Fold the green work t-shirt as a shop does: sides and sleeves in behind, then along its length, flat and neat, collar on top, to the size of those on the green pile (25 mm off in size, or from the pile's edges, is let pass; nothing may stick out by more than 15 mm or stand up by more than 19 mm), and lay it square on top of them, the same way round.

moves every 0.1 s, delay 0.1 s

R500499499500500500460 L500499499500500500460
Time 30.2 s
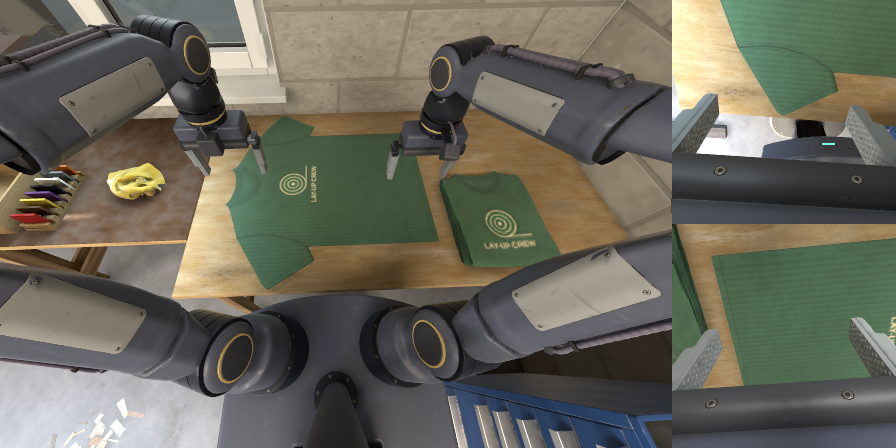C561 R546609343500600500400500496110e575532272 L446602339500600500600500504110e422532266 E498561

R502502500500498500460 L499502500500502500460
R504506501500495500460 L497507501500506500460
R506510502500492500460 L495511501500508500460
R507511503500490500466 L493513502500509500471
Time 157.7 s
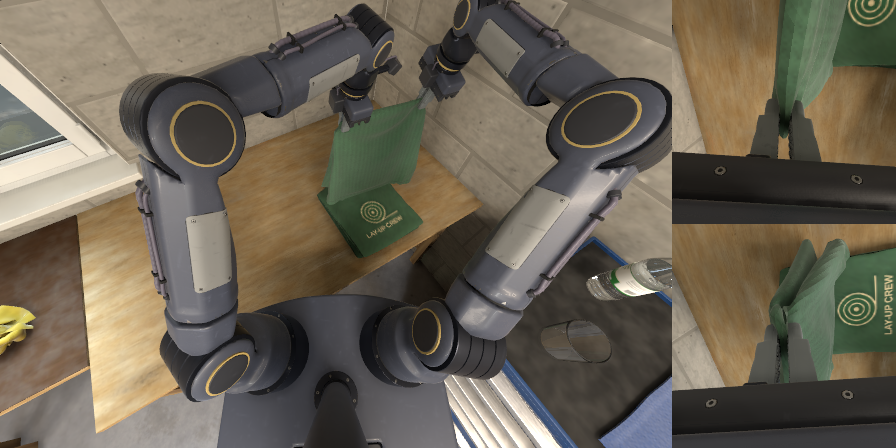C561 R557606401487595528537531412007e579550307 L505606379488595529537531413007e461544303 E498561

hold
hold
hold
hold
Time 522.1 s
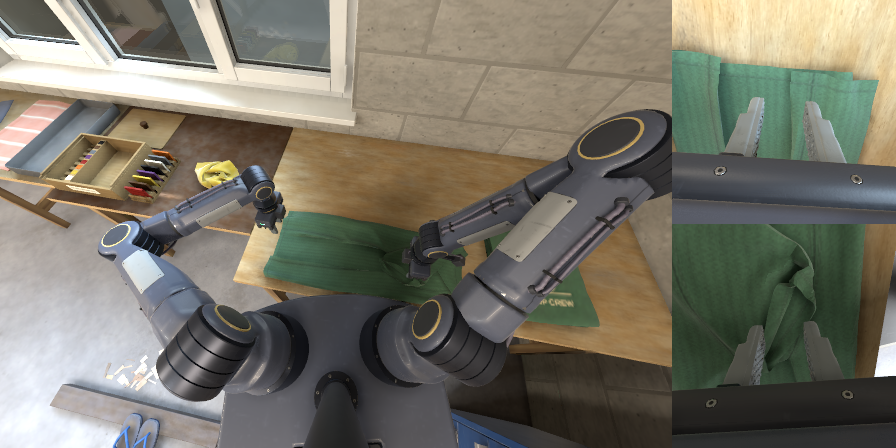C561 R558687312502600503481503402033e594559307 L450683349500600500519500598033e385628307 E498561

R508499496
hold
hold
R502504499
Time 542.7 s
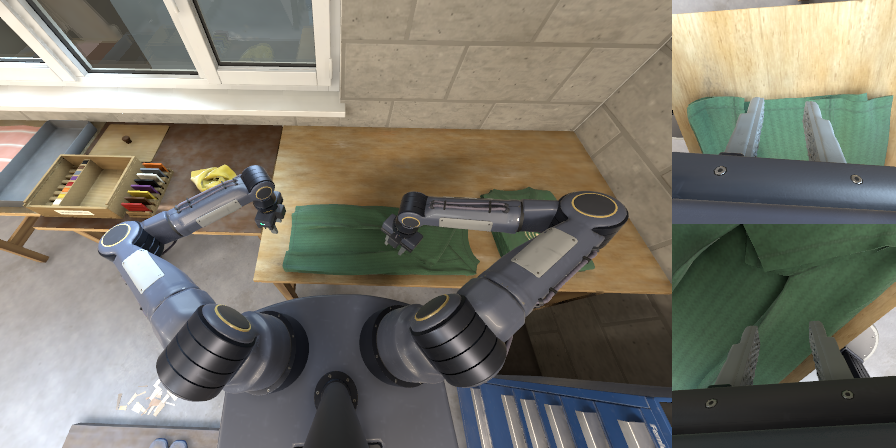C561 R548687331500600500572500431042e617601307 L450683349500600500519500598033e384628307 E498561

L524500501500497500500
L525500501500497500500e518505517
L526500501500497500500e518506516
L528500502500497500500e521503518
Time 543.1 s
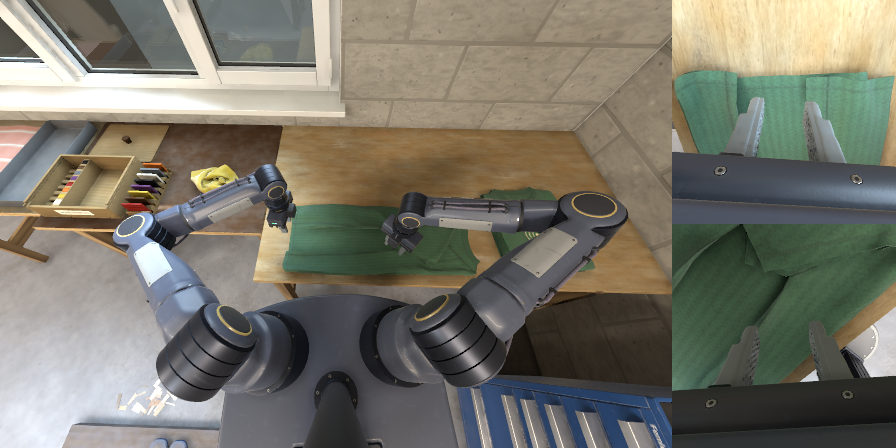C561 R548687331500600500572500431042e617601307 L458683350500600500515500599033e391629313 E498561

L529501502501497500500e523503518
L529501502501497500500e522505516
L528502503500497500500e523506515
L527503503500497500500
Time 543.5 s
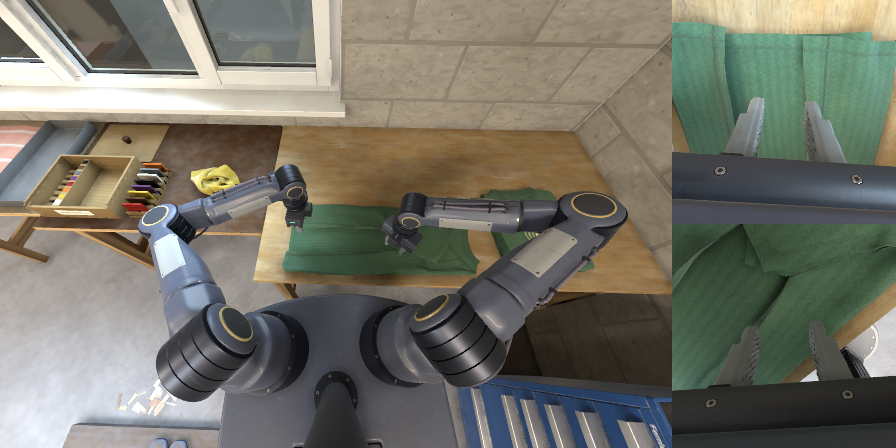C561 R548687331500600500572500431042e617601307 L472684351500600500510500599033e400630321 E498561

L527504502500497500500
L525504502500497499500
L522504503501497499500
L519504502501498500500e519505508
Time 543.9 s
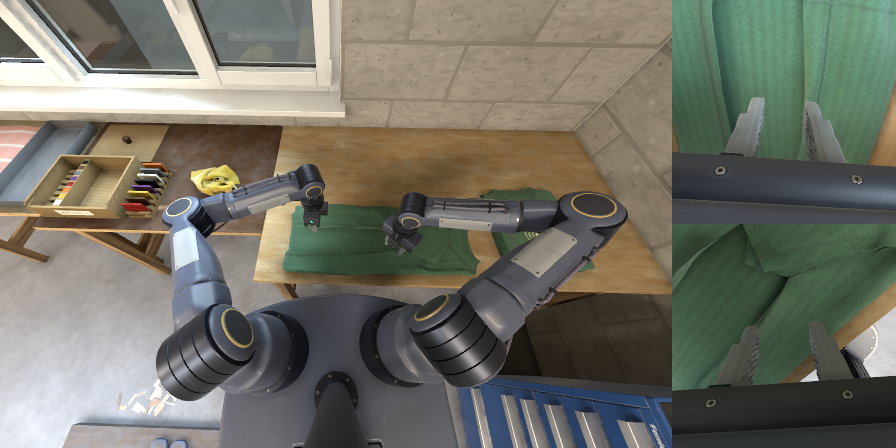C561 R548687331500600500572500431042e617601307 L484686353500600499505501600033e410632327 E498561

L511502501500499500500
hold
L500499499
hold
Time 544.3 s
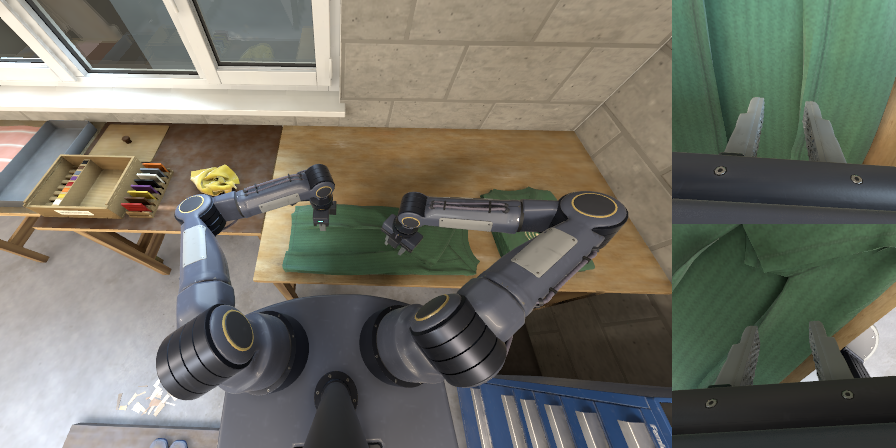C561 R548687331500600500572500431042e617601307 L489687354500600500503500600033e415633329 E498561

L500500500
L502503503
L504506506
L505508507
L505509508
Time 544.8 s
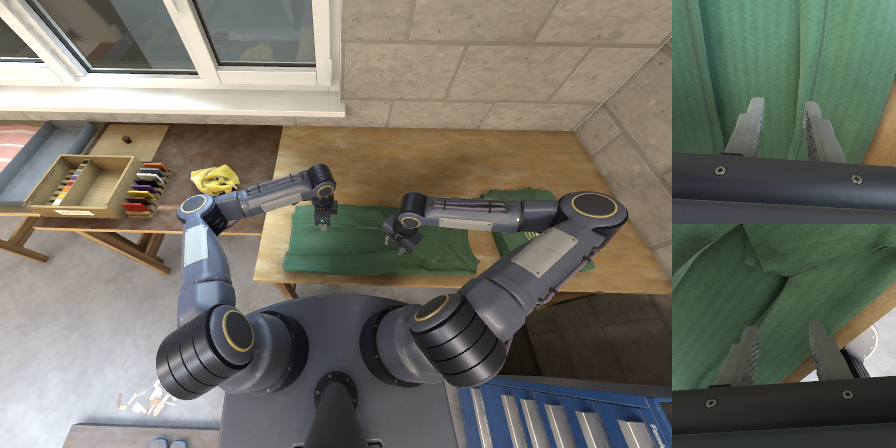C561 R548687331500600500572500431042e617601307 L490688355500600499503501600033e417633329 E498561

L505511508
L504512507
L503512506
L502510504e504507499
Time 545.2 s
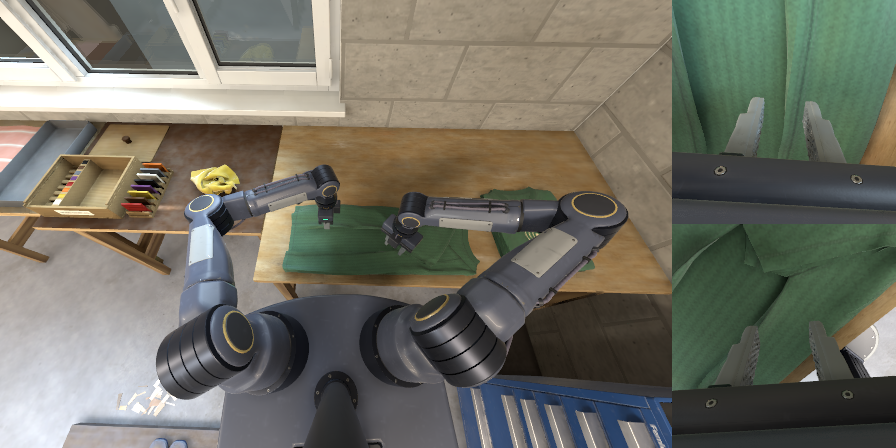C561 R548687331500600500572500431042e617601307 L492694359500600499504501600033e420635330 E498561

L501505501e503506499
L500501500
hold
hold
L500507500
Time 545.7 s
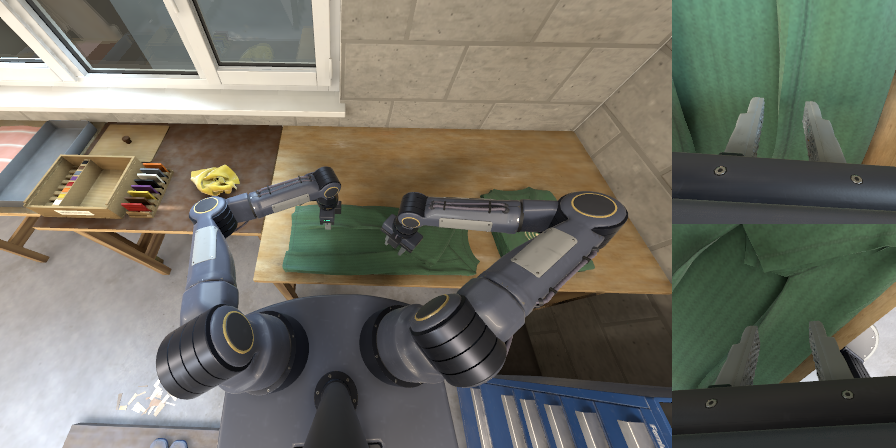C561 R548687331500600500572500431042e617601307 L493697360500600500503500600033e421637330 E498561

L501514501
L500516502
L499513501
L500509500
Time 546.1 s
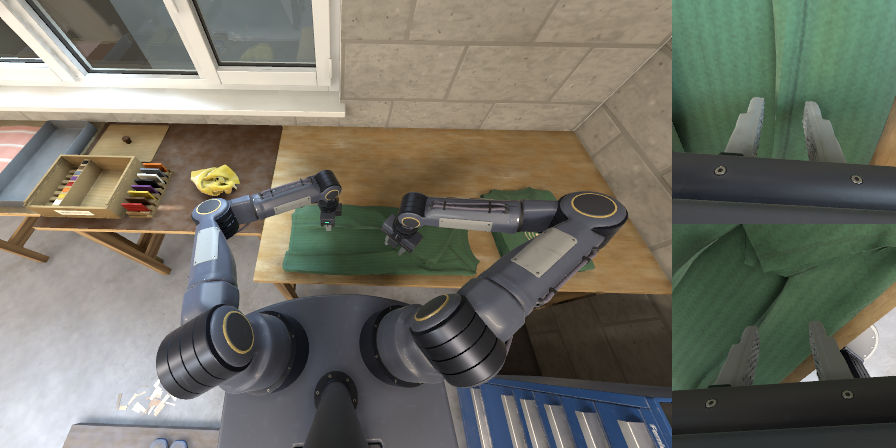C561 R548687331500600500572500431042e617601307 L493702361500600500504500600033e422638330 E498561

L500505499
hold
hold
hold
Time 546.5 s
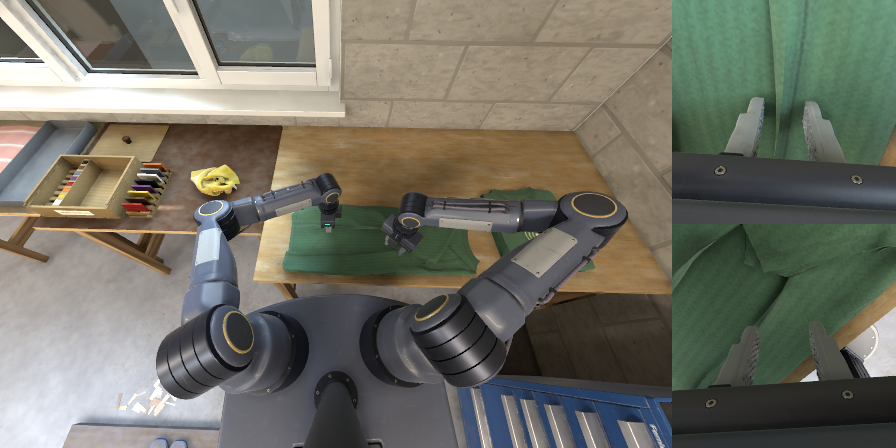C561 R548687331500600500572500431042e617601307 L494704361500600500504500600033e422640329 E498561

hold
L499500500500500500497
hold
hold
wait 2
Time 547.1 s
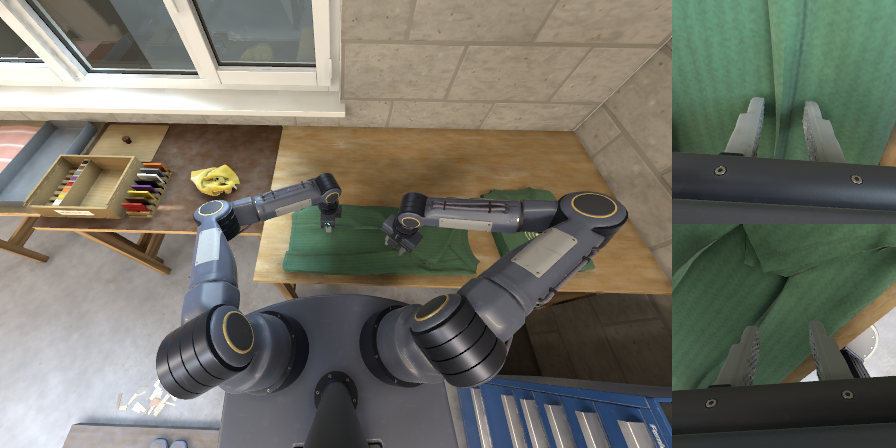C561 R548687331500600500572500431042e617601307 L493704361500600500504500600033e422640329 E498561

L500499499500500500497
hold
L499499499500500500497
hold
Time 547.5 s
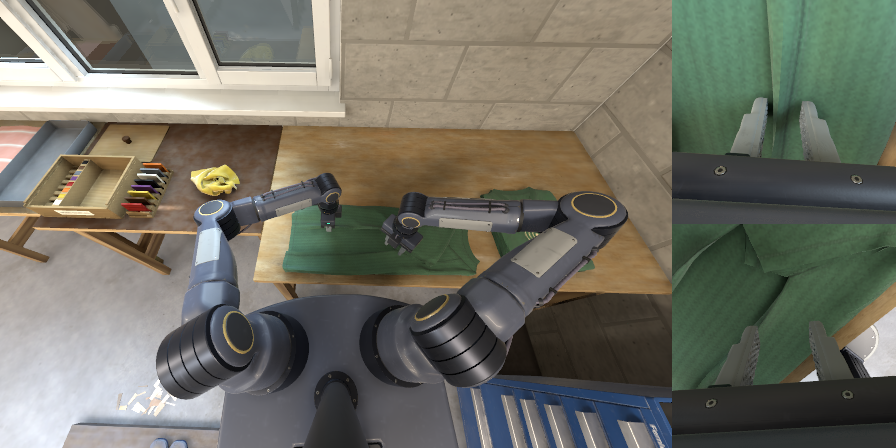C561 R548687331500600500572500431042e617601307 L494704361500600500504500600027e423639329 E498561

L499500499500500500497
hold
L500499499500500500497
hold
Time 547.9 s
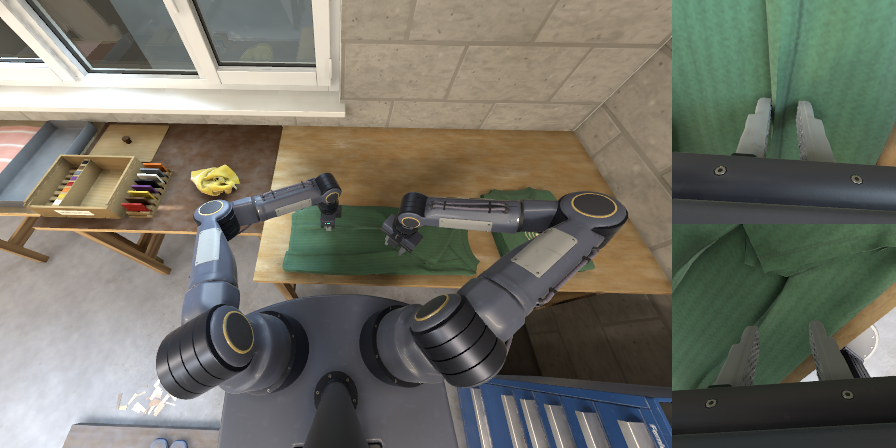C561 R548687331500600500572500431042e617601307 L493704361500600500503500600022e422639329 E498561

L500499499500500500497
hold
L499500499500500500497
hold
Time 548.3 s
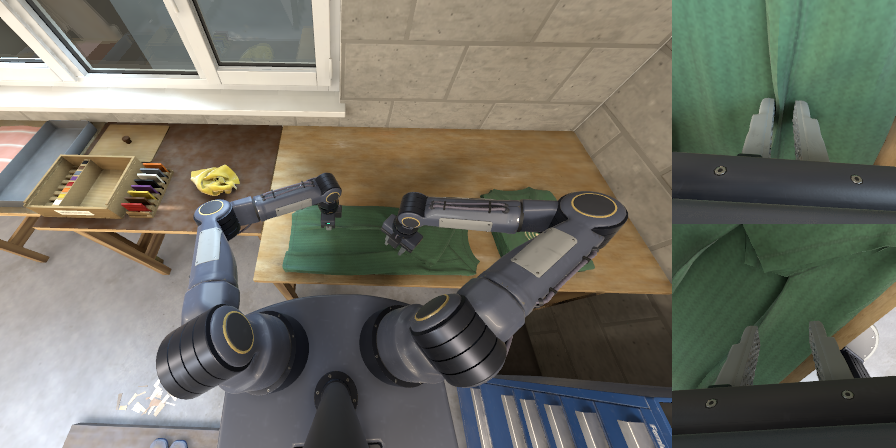C561 R548687331500600500572500431042e617601307 L494704361500600499504501600016e423639329 E498561

L499500499501500500497
hold
L500499499500499500497
Le501504499
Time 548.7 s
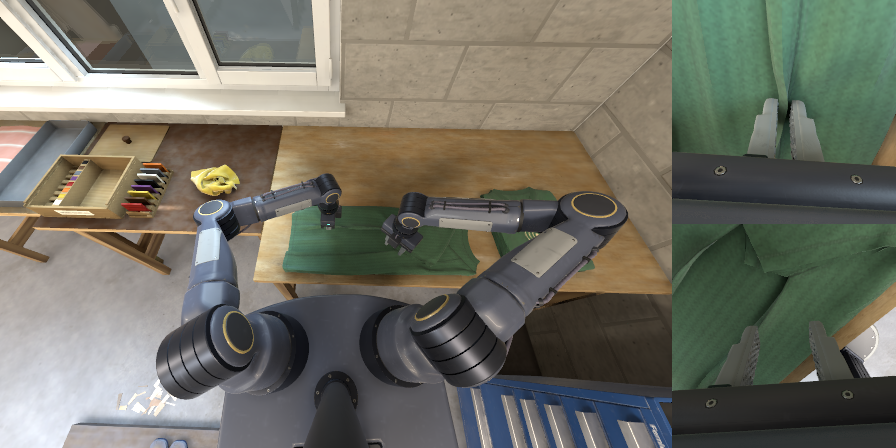C561 R548687331500600500572500431042e617601307 L493704361499600500504500600010e422639329 E498561

L500499499500500499497
L499500499
hold
hold
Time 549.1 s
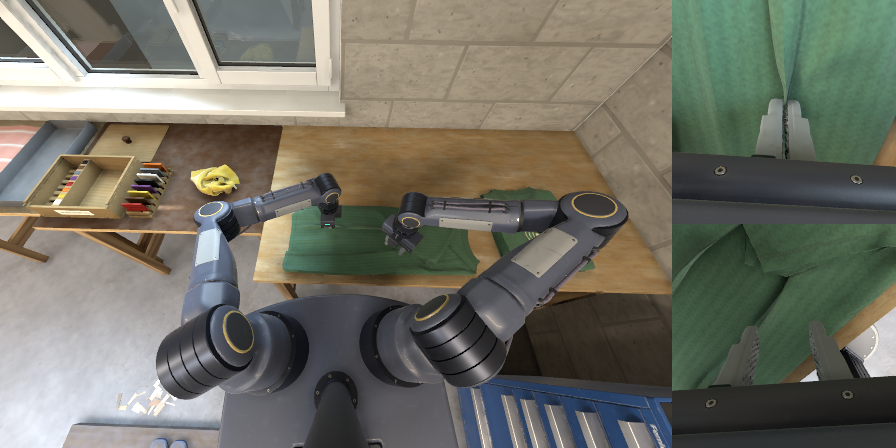C561 R548687331500600500572500431042e617601307 L494704361500600500503500600002e422640329 E498561

hold
L499499499500500500507
hold
hold
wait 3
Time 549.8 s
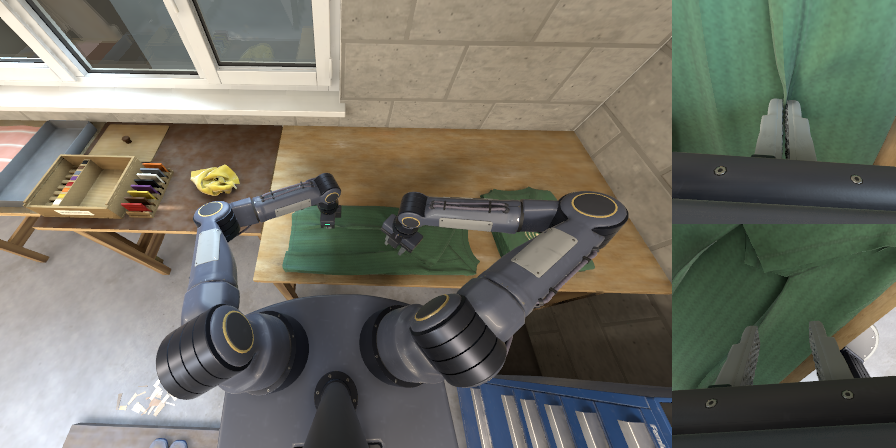C561 R548687331500600500572500431042e617601307 L493704361500600500503500600002e422640329 E498561

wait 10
L500498499500500500490
L500497498
L499497496
L499497495
L499497494
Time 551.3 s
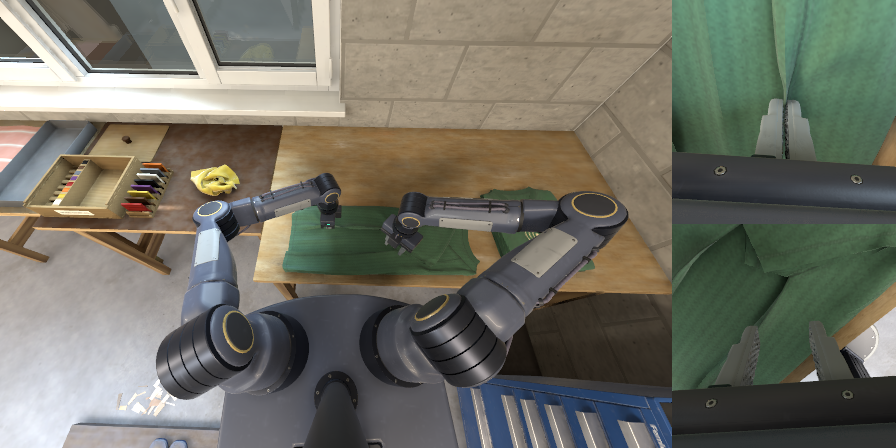C561 R548687331500600500572500431042e617601307 L493703360500600500503500600002e422640329 E498561

L499497492
L499498491
L500499491
L500501492
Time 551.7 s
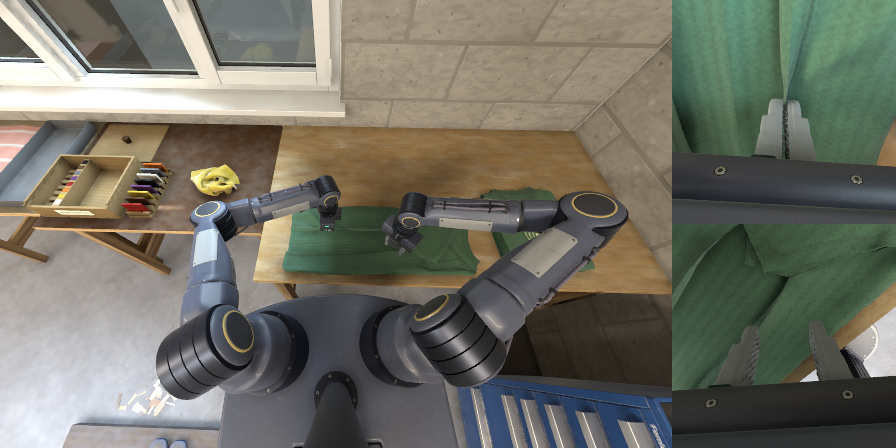C561 R548687331500600500572500431042e617601307 L493703357500600500503500600002e421640329 E498561

L499501493
L499502494
L500502495
hold
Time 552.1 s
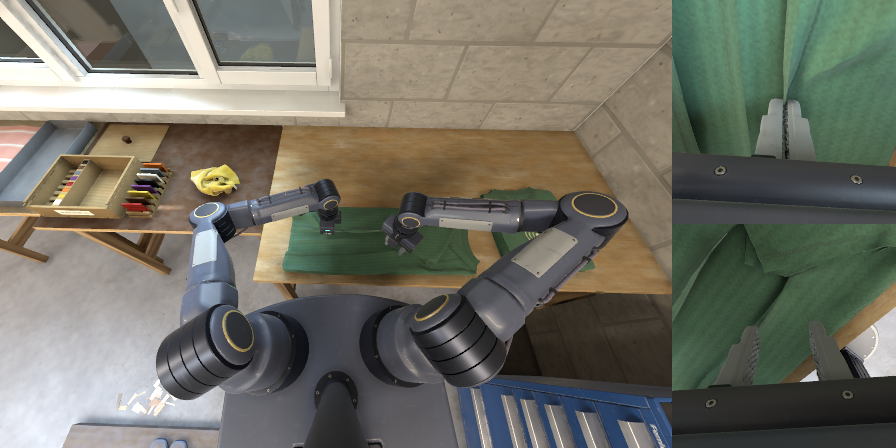C561 R548687331500600500572500431042e617601307 L493703355500600500503500600002e420640328 E498561

hold
L499499499
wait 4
L499499499500500500528
hold
hold
L500499499
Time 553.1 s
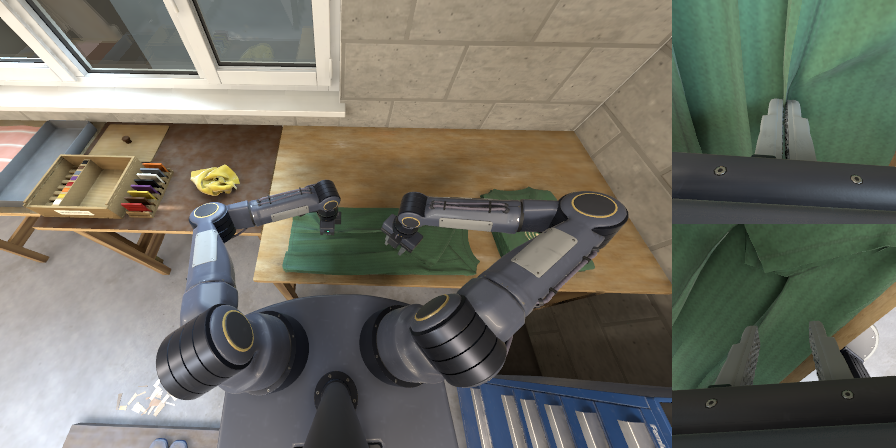C561 R548687331500600500572500431042e617601307 L493704354500600500503500600007e419640328 E498561

hold
hold
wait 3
L499498499
L499497498
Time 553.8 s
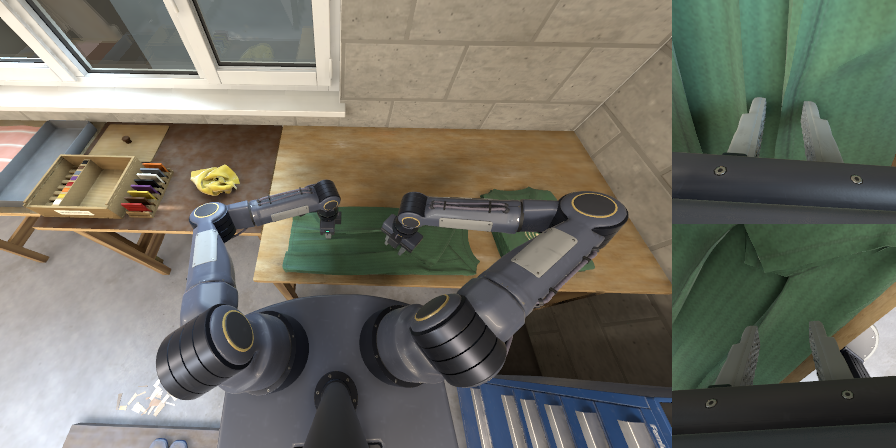C561 R548687331500600500572500431042e617601307 L493703354500600500503500600030e420640328 E498561

L500497498
L500497498e501502499
L500495498e501502499
L499494498
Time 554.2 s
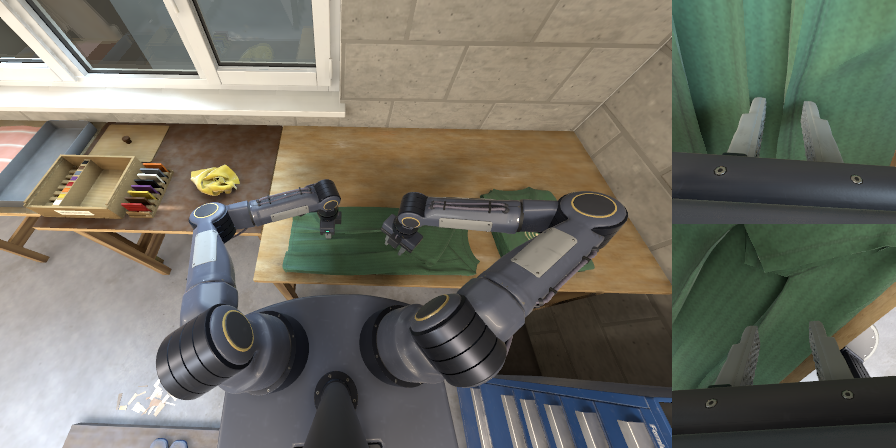C561 R548687331500600500572500431042e617601307 L493702354500600500503500600030e419641328 E498561

L499492497
L499490496
L500489494
L500489491
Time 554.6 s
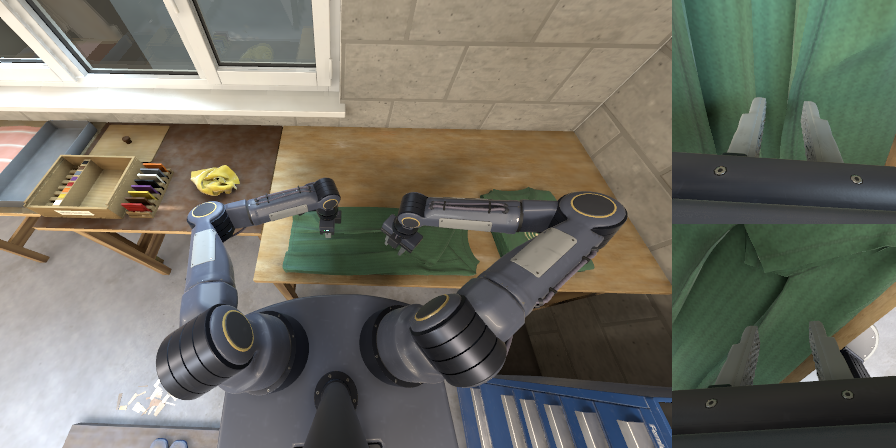C561 R548687331500600500572500431042e617601307 L493700353500600500503500600030e419639328 E498561

L500490485
L499491481
L500494479e497503498
L501497478e498505498
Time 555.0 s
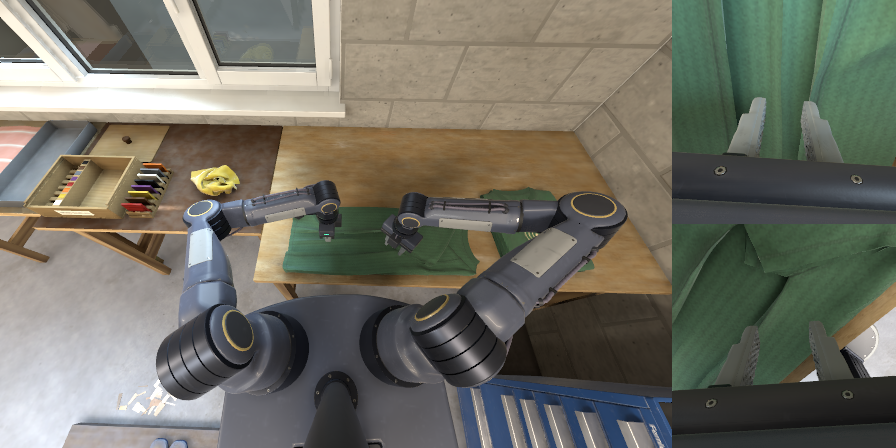C561 R548687331500600500572500431042e617601307 L493695347500600500503500600030e417638328 E498561

L501500479e499505498
L500502482e498505497
L500504482e499506497
L500506483e500507497
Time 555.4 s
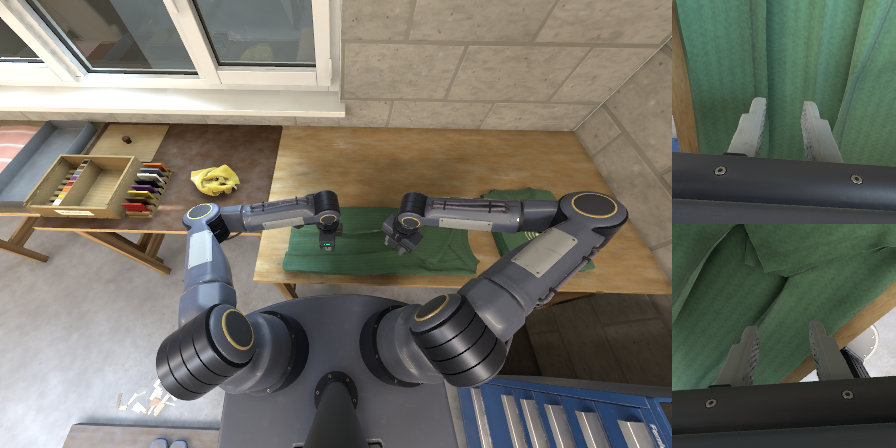C561 R548687331500600500572500431042e617601307 L494695338500600500503500600030e416640327 E498561

L500504490
hold
L500499499
hold
L500501499500501500500
L500507498500504500500
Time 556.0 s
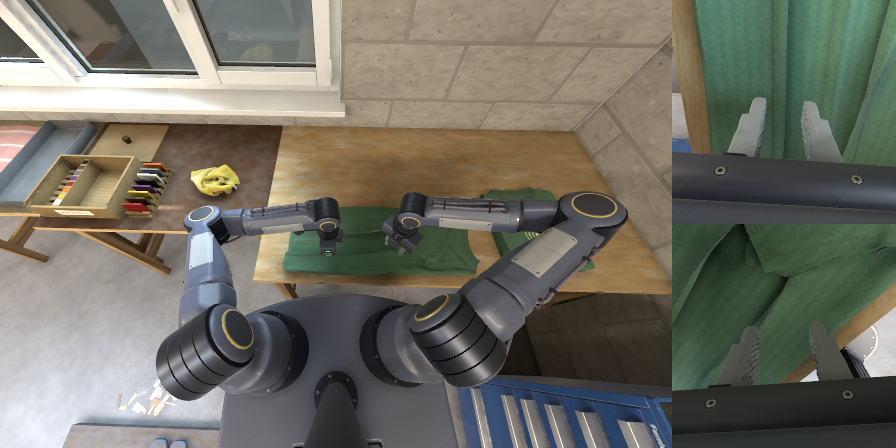C561 R548687331500600500572500431042e617601307 L494697334500600500503500600030e416641326 E498561

L501513497500507500500
L501514497500507500500
L501512498500505500500
L500508499
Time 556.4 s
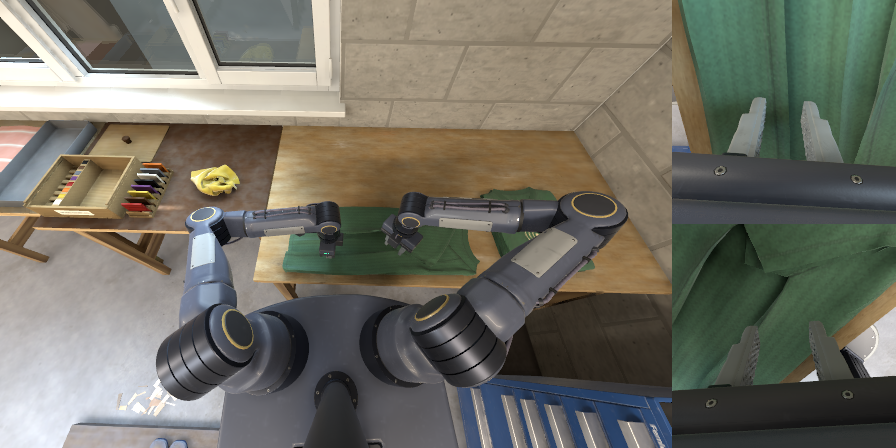C561 R548687331500600500572500431042e617601307 L494701333500600499511501599030e417642326 E498561

L500504499
hold
hold
hold
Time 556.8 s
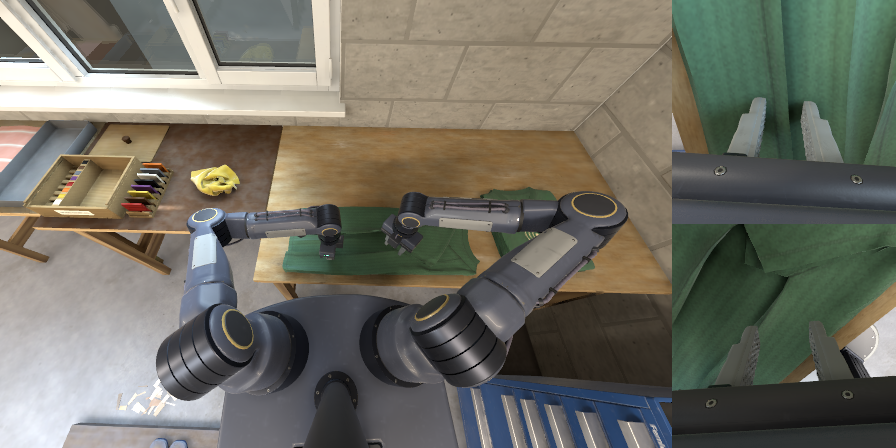C561 R548687331500600500572500431042e617601307 L495704333500600499513501599030e417643326 E498561

L499500499501501500497
hold
L500499499500500500500
hold
L500499499500500500497
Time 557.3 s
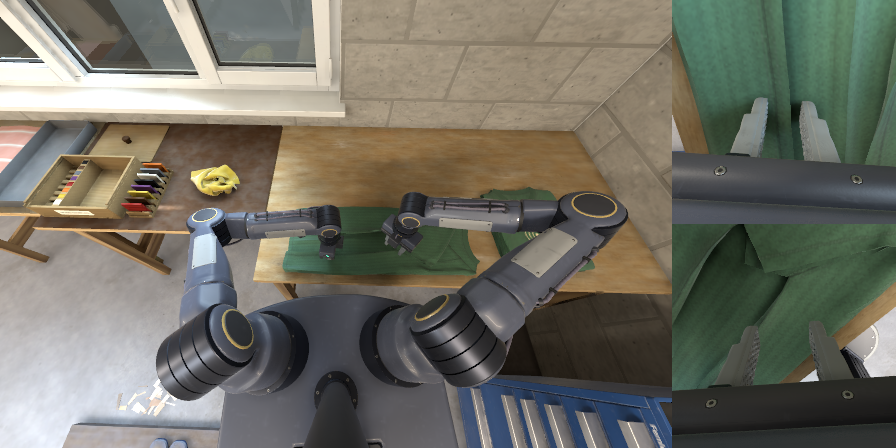C561 R548687331500600500572500431042e617601307 L495704333500600500514500599027e417643326 E498561

hold
L499500499500500500497
hold
L499500500500500500497
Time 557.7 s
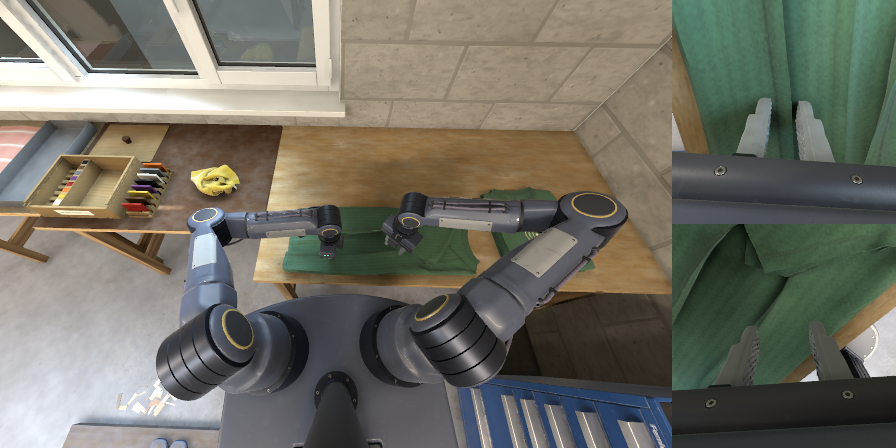C561 R548687331500600500572500431042e617601307 L495704333500600500514500599021e417643326 E498561

L500499500
L500499499500500500497e500504498
Le500504498
L499500499500500500497
